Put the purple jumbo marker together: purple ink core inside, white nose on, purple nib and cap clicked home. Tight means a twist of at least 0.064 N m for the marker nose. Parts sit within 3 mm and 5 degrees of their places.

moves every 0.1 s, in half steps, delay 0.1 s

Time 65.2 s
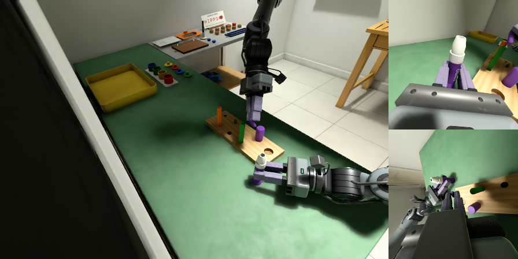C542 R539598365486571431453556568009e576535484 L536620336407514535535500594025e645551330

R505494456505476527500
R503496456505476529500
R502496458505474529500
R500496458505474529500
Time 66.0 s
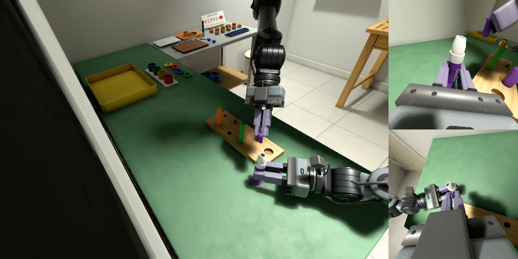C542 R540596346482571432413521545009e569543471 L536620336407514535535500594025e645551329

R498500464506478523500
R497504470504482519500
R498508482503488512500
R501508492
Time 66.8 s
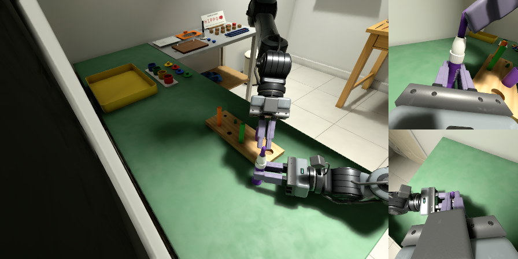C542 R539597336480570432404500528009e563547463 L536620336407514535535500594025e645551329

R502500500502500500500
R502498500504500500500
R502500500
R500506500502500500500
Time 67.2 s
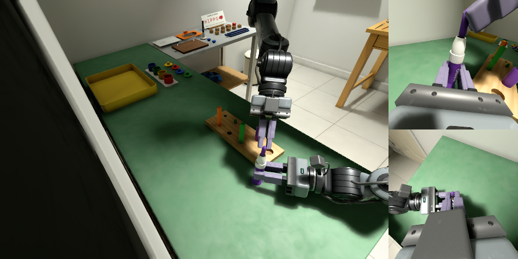C542 R539597336480572433404499528009e563547462 L536620336407514535535500594025e645551329

R500510500
R500508500
hold
hold
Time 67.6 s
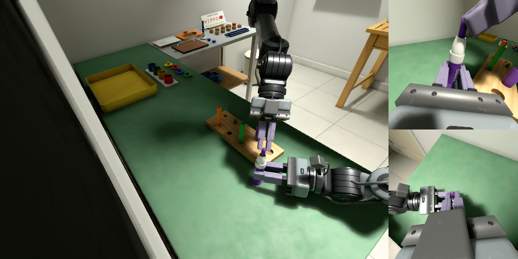C542 R539599336480572433404499528009e563547462 L536620336407514535535500594025e645551329

hold
R500508500498500500500
R502516500496502500500
R502516502
R502514502500504500500
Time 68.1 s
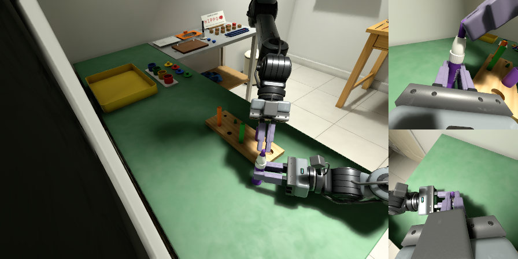C542 R539601336480571433404500528009e563547462 L536620336407514535535500594025e645551329

R502518502502504498500
R502520502502504498500
R502522502504504498500
R504520502
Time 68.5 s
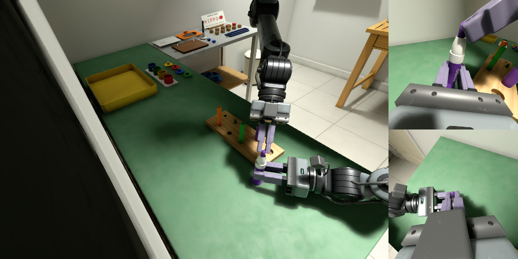C542 R539601336478569431405500531009e565547462 L536620336407514535535500594025e645551329

R502508502506504499500
R502498504
R502496502504502498500
hold
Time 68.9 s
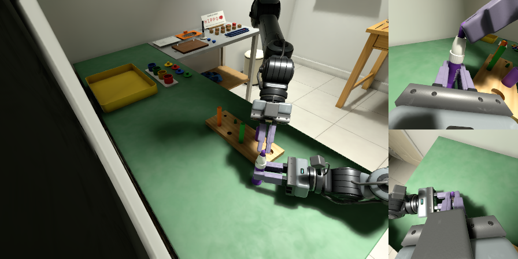C542 R539601336476570433406500533009e566547461 L536620336407513535535500594025e645551329

hold
R500496500500500500514
hold
hold
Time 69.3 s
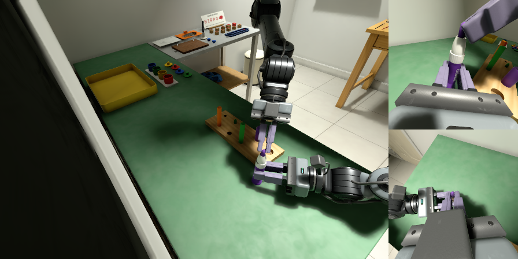C542 R539601336476571434406500534009e566547461 L536620336407513535535500594025e645551329

hold
hold
hold
R503502508500500500525
R506506523502500498500
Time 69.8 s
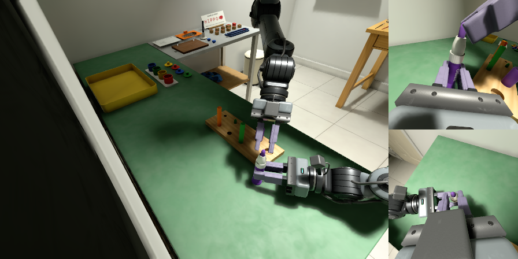C542 R539600336476571434406500534023e566547461 L536620336407514535535500594025e645551329

R511512547508498497500e492486535
R518518574512498497500
R522522593515498495500
R525524603517496494500
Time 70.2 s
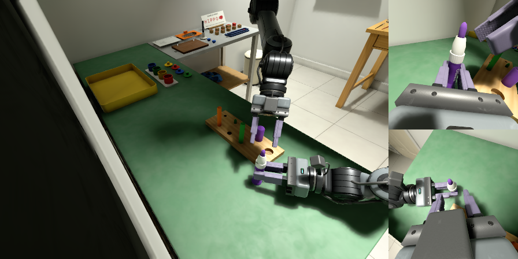C542 R542603346478575437406500533048e565544469 L536620336407514535535500594025e645551329

R523524603517496496500
R524524599517498496500
R522520581513498495500
R514514556508498497500
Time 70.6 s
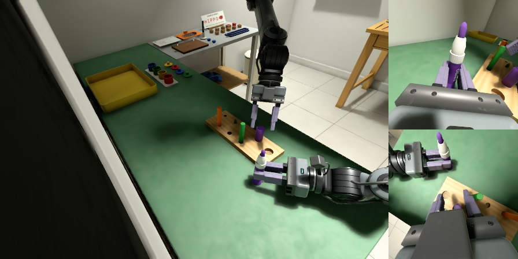C542 R548608369483583447405500531048e565535484 L536620336407514535535500594025e645551329

R507506531506498499500
R503502512
hold
hold
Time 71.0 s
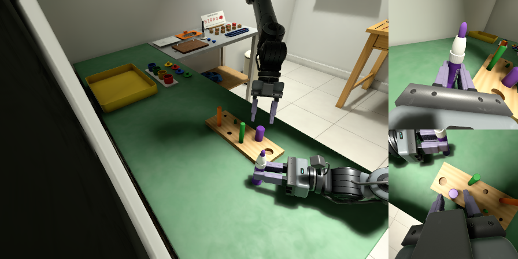C542 R550610377485585450404500529048e564531489 L536620336407514535535500594025e645551329

R501518494
R499534490
R497540488
R495540489
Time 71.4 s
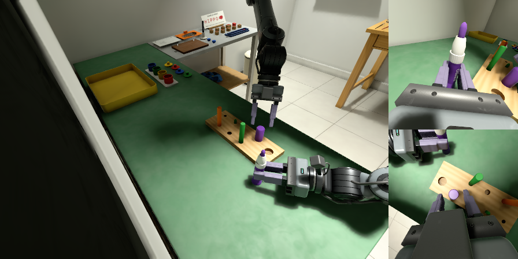C542 R550613376485585450404500529048e565533487 L536620336407513535535500594025e645551329

R497536492
R499526494
R500514496
hold
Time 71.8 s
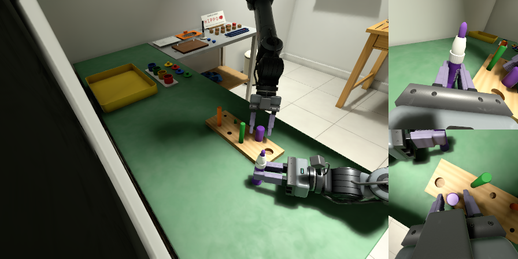C542 R549621374485585450404500529048e565536483 L536620336407514535535500594025e645551329

hold
R500500500500500500460
R500500500500500500460
R500500500500500500460
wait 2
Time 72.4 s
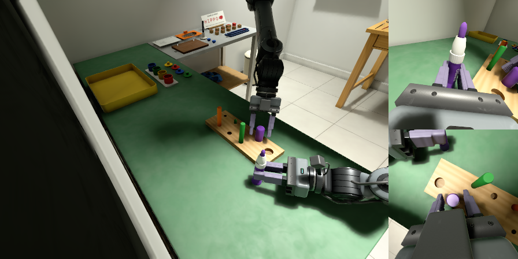C542 R549622373485585450404500529046e565536482 L536620336407514535535500594025e645551329

R500500502500500500461
hold
hold
hold
